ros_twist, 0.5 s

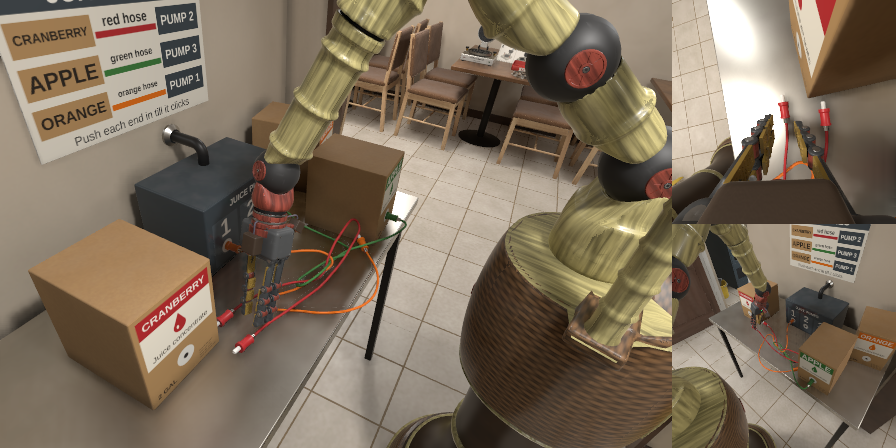R 479 432 76, -14 31 -94, 99 11 -12, 33. Base. Camera 35 769 686, 51 -64 -58, -74 -67 9

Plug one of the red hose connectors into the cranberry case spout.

twist: {linear: {x: -0.002, y: 0.001, z: -0.005}, angular: {x: 0.00, y: 0.00, z: 0.01}}
gripper: {position: 0.033}
cmd_vel: {linear: {x: 0.000, y: 0.000}, angular: {z: 0.000}}
